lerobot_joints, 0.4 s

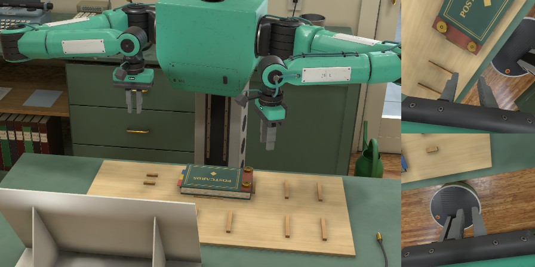R joints 89 43 -79 135 -83 98 82, 381 -141 154, -1 0 -100, 18 -98 0, 15. L joints 99 64 -96 133 94 -89 -170, 415 265 126, 0 0 -100, -85 -52 0, 36. Torso joints 593. Base. Camera 1910 500 915, -86 -24 -45, -28 96 2
{"right_j1.pos": 89.1, "right_j2.pos": 43.0, "right_j3.pos": -79.3, "right_j4.pos": 135.3, "right_j5.pos": -83.1, "right_j6.pos": 97.6, "right_j7.pos": 82.4, "right_grip.pos": 14, "left_j1.pos": 98.9, "left_j2.pos": 64.4, "left_j3.pos": -95.9, "left_j4.pos": 133.5, "left_j5.pos": 94.0, "left_j6.pos": -88.8, "left_j7.pos": -169.9, "left_grip.pos": 33, "t1.pos": 593.5, "forward.pos": 0.0, "left.pos": 0.0, "turn_left.pos": 0.0}

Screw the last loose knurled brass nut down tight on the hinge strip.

{"right_j1.pos": 89.1, "right_j2.pos": 43.0, "right_j3.pos": -79.4, "right_j4.pos": 135.3, "right_j5.pos": -83.1, "right_j6.pos": 97.6, "right_j7.pos": 82.4, "right_grip.pos": 14, "left_j1.pos": 100.6, "left_j2.pos": 68.0, "left_j3.pos": -94.3, "left_j4.pos": 134.7, "left_j5.pos": 96.6, "left_j6.pos": -91.1, "left_j7.pos": -172.2, "left_grip.pos": 33, "t1.pos": 593.4, "forward.pos": 0.1, "left.pos": -0.1, "turn_left.pos": 0.0}
